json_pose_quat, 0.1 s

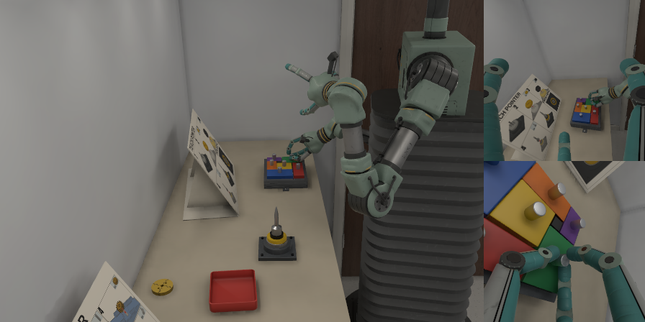R 486 -164 70, 79 -13 -59, 18 -89 43, 13, tips 0 -15 145, 11 6 145, -14 8 145. L 382 207 457, 49 -87 -10, -82 -50 27, 142, tips 0 82 147, 71 -41 147, -71 -41 147. Base. Camera 249 1517 799, 23 -88 -40, -97 -24 -5
{"right": {"position": [0.486, -0.164, 0.070], "rotation": [0.159, 0.875, 0.178, 0.421], "gripper": 0.013, "thumb": [0.000, -0.015, 0.145], "index": [0.011, 0.006, 0.145], "middle": [-0.014, 0.008, 0.145]}, "left": {"position": [0.382, 0.207, 0.457], "rotation": [0.415, 0.686, -0.283, 0.526], "gripper": 0.142, "thumb": [0.000, 0.082, 0.147], "index": [0.071, -0.041, 0.147], "middle": [-0.071, -0.041, 0.147]}, "base": [0.000, 0.000, 0.000]}

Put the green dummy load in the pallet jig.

{"right": {"position": [0.485, -0.165, 0.068], "gripper": 0.000, "thumb": [-0.001, -0.008, 0.142], "index": [0.007, 0.003, 0.143], "middle": [-0.007, 0.001, 0.141]}}
